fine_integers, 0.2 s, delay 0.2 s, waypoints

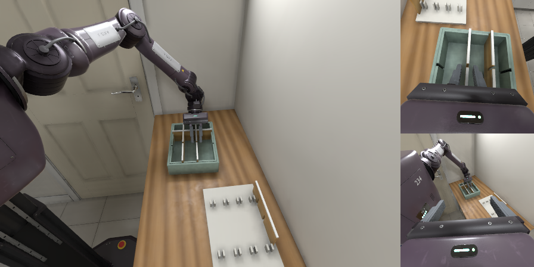R 318 -62 516, -10 92 -38, 99 11 0, 110. L 273 559 76, 30 -60 -74, -90 -45 0, 26. Base. Camera 547 5 635, -32 69 -64, 92 40 -2
31771,-6194,51589,-13968,-15546,-9316,11000,27277,55914,7561,22319,-13832,8582,2625,0,0,0

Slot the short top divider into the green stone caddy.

31762,-6218,51561,-13955,-15547,-9336,11000,32029,52535,12561,22291,-13819,8644,2625,-52,-47,0
